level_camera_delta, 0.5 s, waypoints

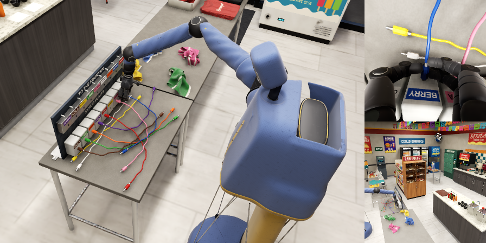R -257 1497 1702, -11 99 4, -29 1 -96, 8, tips 0 -16 157, 15 13 159, -15 16 159. Base. Camera 1547, 5 71 71, 100 -8 0

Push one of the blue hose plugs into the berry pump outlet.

R484500506500500502492t500521485i500481489m500480489 B500500500
